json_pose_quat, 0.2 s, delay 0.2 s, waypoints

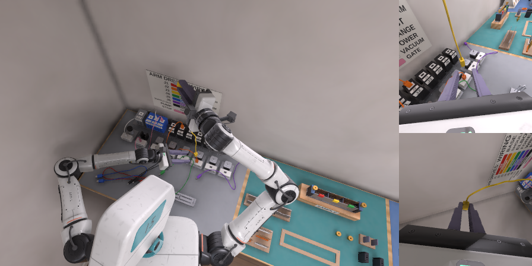R 531 -98 695, 88 44 -20, -33 25 -91, 17. L 498 -101 174, 24 -78 -58, -96 -30 0, 38. Base. Camera 4 -145 1274, 51 -2 -86, 1 -100 3
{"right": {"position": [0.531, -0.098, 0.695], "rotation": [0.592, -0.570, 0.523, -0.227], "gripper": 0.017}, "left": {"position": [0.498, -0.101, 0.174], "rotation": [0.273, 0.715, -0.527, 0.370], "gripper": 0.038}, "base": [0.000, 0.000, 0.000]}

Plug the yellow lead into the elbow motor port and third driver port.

{"right": {"position": [0.517, -0.104, 0.708], "rotation": [0.701, -0.590, 0.402, -0.014], "gripper": 0.000}, "left": {"position": [0.498, -0.102, 0.174], "rotation": [0.270, 0.717, -0.526, 0.369]}}
